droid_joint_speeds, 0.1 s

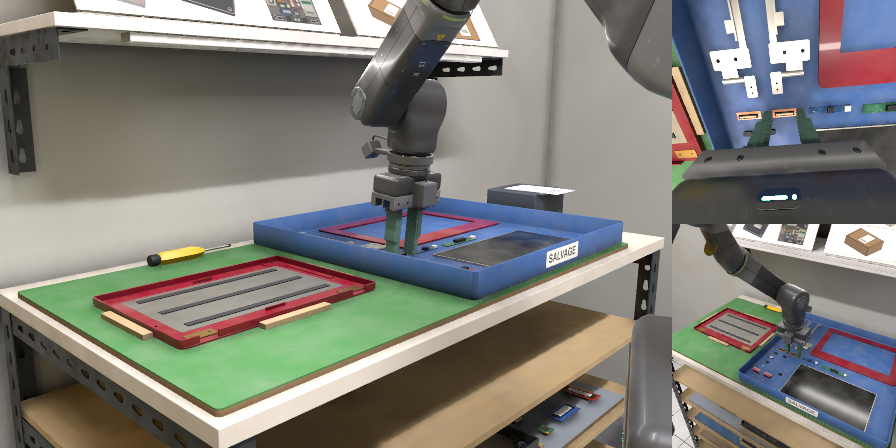R joints 36 56 74 2 45 -18, 504 -401 828, 9 -3 -100, -35 -94 0, 35. Torso joints 462. Base. Camera 179 532 1064, 42 -89 -20, -91 -42 0

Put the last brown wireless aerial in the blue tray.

[0.04, -0.28, 0.01, 0.00, 0.27, -0.03, 0.62, 0.000, 0.000, 0.000, 0.00]
